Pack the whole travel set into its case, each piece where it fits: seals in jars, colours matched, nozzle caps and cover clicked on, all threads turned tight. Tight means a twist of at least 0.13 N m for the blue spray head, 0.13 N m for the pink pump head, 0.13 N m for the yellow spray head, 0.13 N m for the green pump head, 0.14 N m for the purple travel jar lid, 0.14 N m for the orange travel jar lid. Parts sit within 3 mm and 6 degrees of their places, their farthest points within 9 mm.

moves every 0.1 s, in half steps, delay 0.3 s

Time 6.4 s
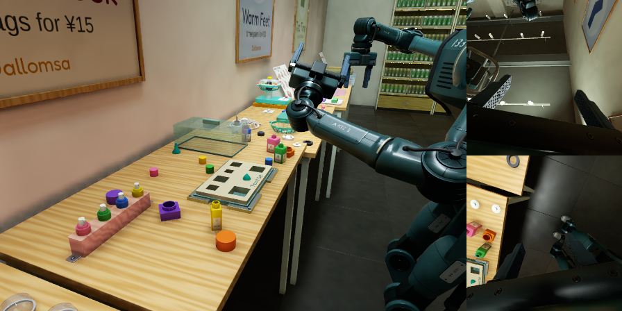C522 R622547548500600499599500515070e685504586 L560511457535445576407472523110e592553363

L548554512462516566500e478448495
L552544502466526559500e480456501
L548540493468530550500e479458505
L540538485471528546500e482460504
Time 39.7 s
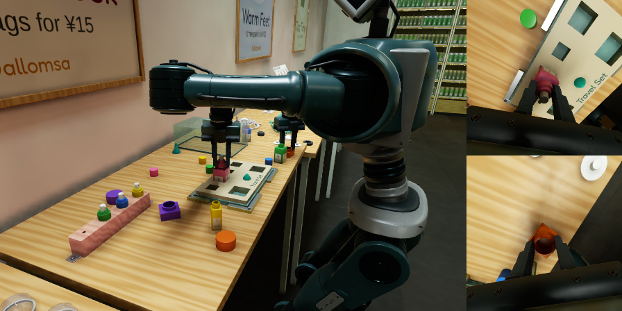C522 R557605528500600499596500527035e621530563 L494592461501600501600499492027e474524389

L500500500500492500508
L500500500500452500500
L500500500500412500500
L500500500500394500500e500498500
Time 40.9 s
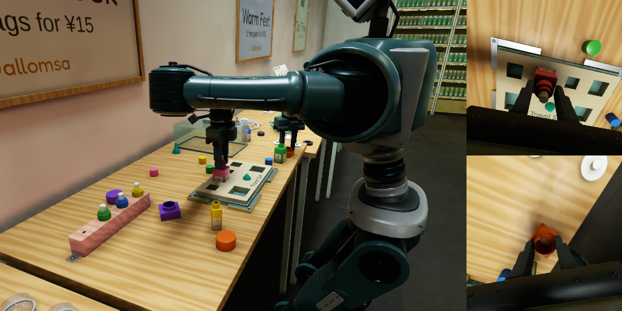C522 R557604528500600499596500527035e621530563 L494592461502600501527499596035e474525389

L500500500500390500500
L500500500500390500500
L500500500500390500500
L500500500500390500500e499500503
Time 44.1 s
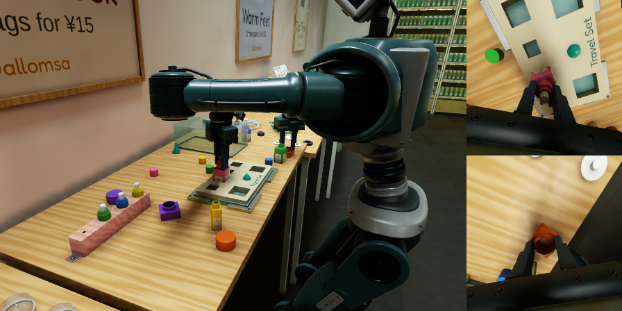C522 R557604528500600499596500527035e620530563 L494592461502600501547500412027e474527389

L500504500502610499500
L500504500500610500500
L501504502500612500500
L501504502502612499500
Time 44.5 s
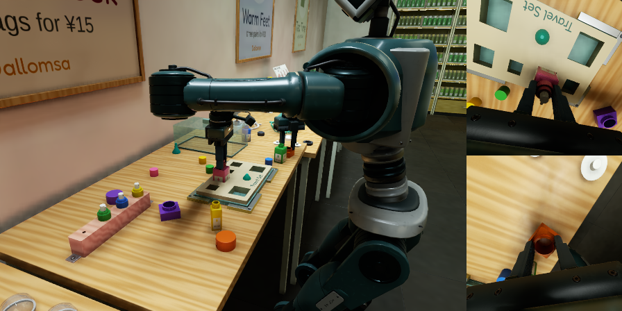C522 R557604528500600499596500527035e620530563 L494592461502600500467501406027e474526389

L501504502502610499500
L500504500501610497500
L500504500501610497500
L500504500500610500500
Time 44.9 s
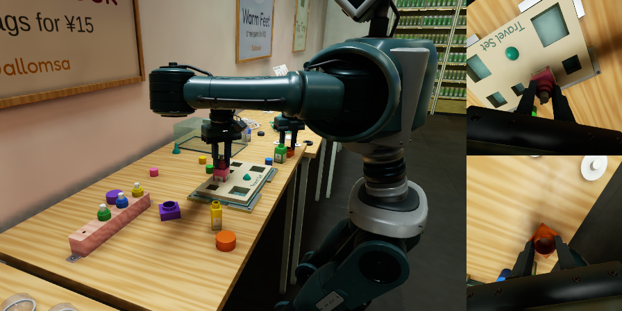C522 R557604528500600499596500527035e620530563 L494592461501600500408501462027e474525389

L502504499500608500500
L502504499499610498500
L500504500499610498500e501494502
L502504499499610498500
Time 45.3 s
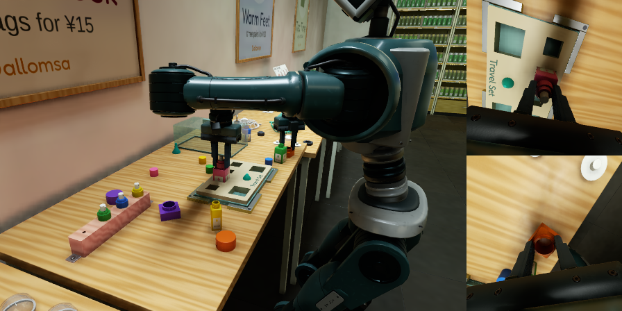C522 R557604528500600499596500527035e620530563 L494593461501600501410501543027e474525389

L502504499499612498500
L502504499499612498500
L502504499499610498500
L502504499499608498500
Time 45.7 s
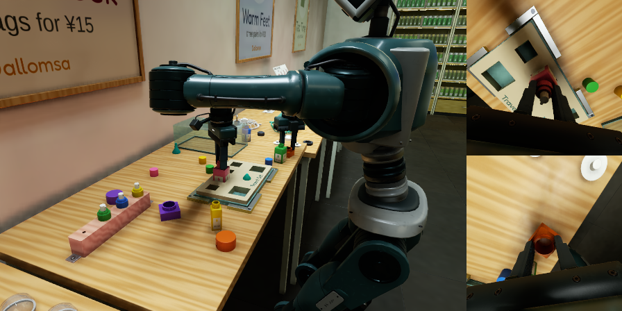C522 R557604528500600499596500527035e620530563 L494593461501600501471499596027e474524389

L502504499500610500500
L501504497500610500500
L501504497499610498500e501496502
L500504500498610501500
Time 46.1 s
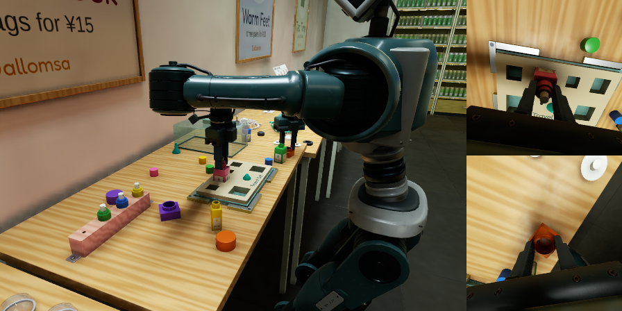C522 R557605528500600499596500527035e620530563 L494593461501600501552498586027e474525389

L500504500498604501500
L501504497500566500500
L501504497500522500500
hold
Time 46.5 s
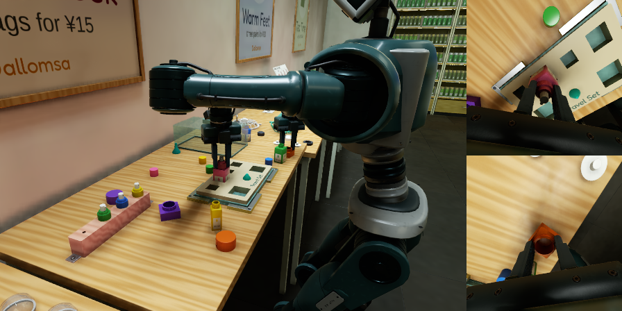C522 R557605528500600499596500527035e621530563 L494593461501600501598498519027e474524389

hold
L500502500498500501510
L500500500498492501508
L499500498500458500500
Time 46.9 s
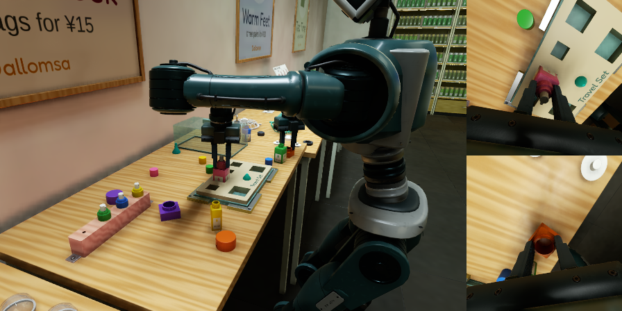C522 R557604528500600499596500527035e621530563 L494593461501600501599499490027e474524389

L500498500500422500500
L500500500500406500500e500496500
L500500500500402500500
L500500500500402500500
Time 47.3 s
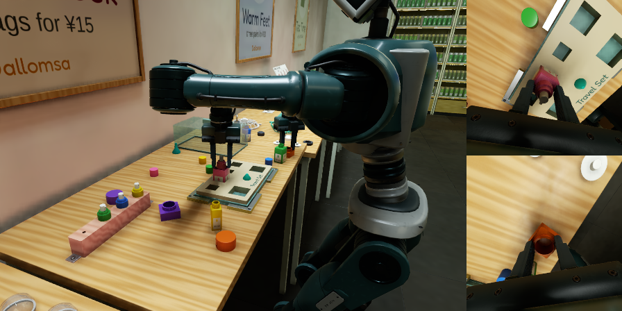C522 R557605528500600499596500527035e621530563 L494593461501600501600499504035e474524389

L500500500500404500500
L500500500500404500500
L500500500500402500500e500498500
L500500500500402500500
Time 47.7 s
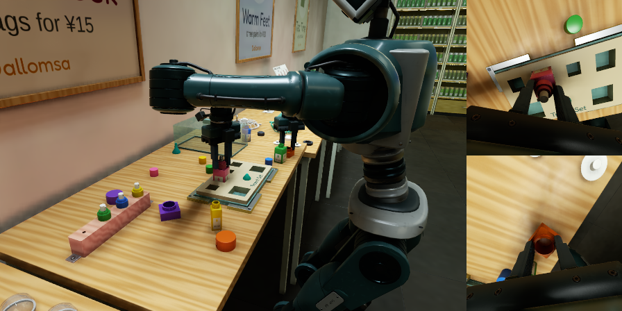C522 R557604528500600499596500527035e621530563 L494593461501600500572499569035e474524390

L500500500500410500500
L500500500500442500500
hold
hold
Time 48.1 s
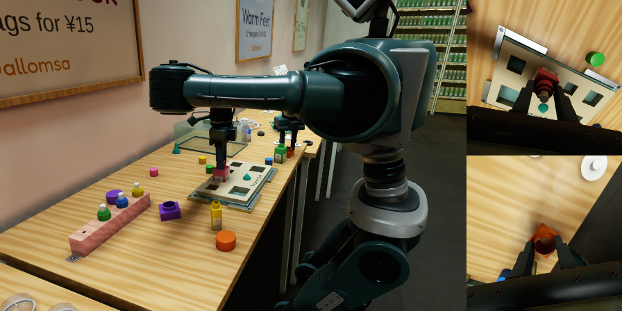C522 R557604528500600499596500527035e621530563 L494593461501600500507500600035e474524389

L500500500500500500486
hold
hold
hold
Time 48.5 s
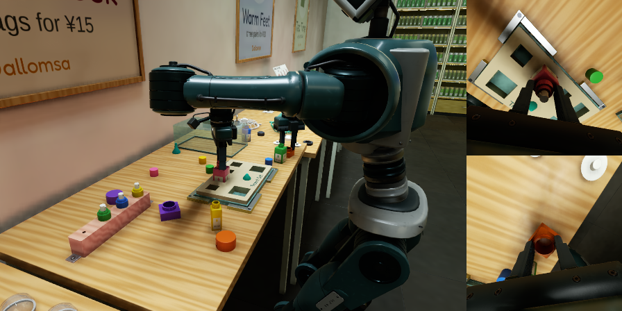C522 R557605528500600499596500527035e621530563 L494593461502600500482500598035e474525389

L500500500500508500500
L500502500500538500493
L500504500500572500500
L500504500500586500504
